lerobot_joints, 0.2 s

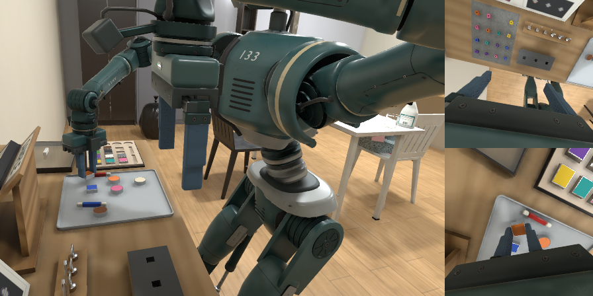R joints 92 51 -116 102 -93 66 -76, 445 -253 39, 0 1 -100, -80 -61 0, 27. L joints -20 112 42 122 118 -95 45, 333 317 309, 0 0 -100, 0 -100 0, 110. Torso joints 372. Base. Camera 428 661 455, -38 -86 -34, -92 37 9
{"right_j1.pos": 92.5, "right_j2.pos": 50.9, "right_j3.pos": -115.6, "right_j4.pos": 102.4, "right_j5.pos": -93.3, "right_j6.pos": 66.2, "right_j7.pos": -75.7, "right_grip.pos": 24, "left_j1.pos": -20.3, "left_j2.pos": 111.6, "left_j3.pos": 41.8, "left_j4.pos": 121.7, "left_j5.pos": 117.7, "left_j6.pos": -95.3, "left_j7.pos": 44.5, "left_grip.pos": 100, "t1.pos": 371.7, "forward.pos": 0.0, "left.pos": 0.0, "turn_left.pos": 0.0}

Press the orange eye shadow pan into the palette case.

{"right_j1.pos": 95.8, "right_j2.pos": 57.3, "right_j3.pos": -116.7, "right_j4.pos": 106.7, "right_j5.pos": -93.0, "right_j6.pos": 67.9, "right_j7.pos": -72.8, "right_grip.pos": 16, "left_j1.pos": -20.3, "left_j2.pos": 111.5, "left_j3.pos": 41.6, "left_j4.pos": 121.9, "left_j5.pos": 117.6, "left_j6.pos": -95.1, "left_j7.pos": 44.6, "left_grip.pos": 100, "t1.pos": 373.1, "forward.pos": 0.0, "left.pos": 0.0, "turn_left.pos": 0.0}
